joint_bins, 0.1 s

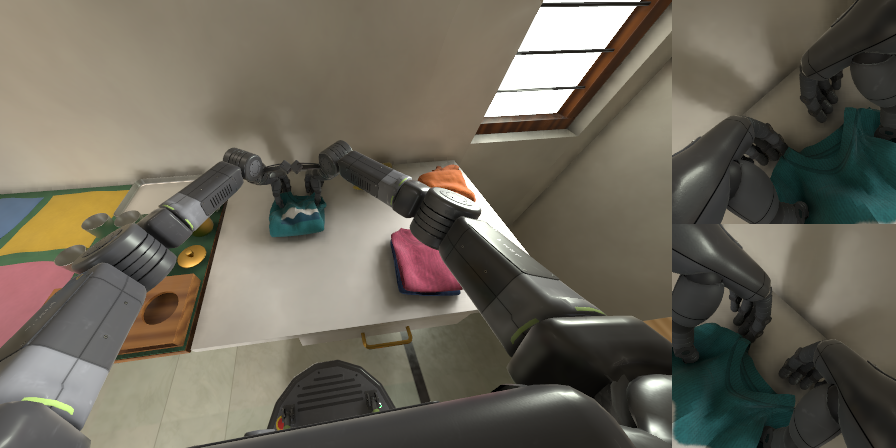R joints 72 8 -72 47 59 -53 27, 665 -15 848, -9 14 -99, 96 26 -5, 58, tips 15 10 124, 21 83 126, 4 83 125, -13 84 122, -28 86 109. L joints 70 16 -67 52 60 -54 21, 668 83 849, -9 -14 -99, -96 26 5, 58, tips 15 -10 124, 21 -83 125, 4 -83 125, -13 -84 122, -27 -86 109. Torso joints 295. Base. Head -8 48. Camera 90 -11 1381, 63 -9 -77, -14 -99 1

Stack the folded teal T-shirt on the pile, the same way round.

127 130 128 133 127 127 131 139 128 133 128 128 125 128 128 124 128 128 124 128 128 125 128 128 128 128 129 129 125 128 139 128 124 128 128 132 128 128 132 128 128 132 128 128 133 128 128 128 128 128 128 128
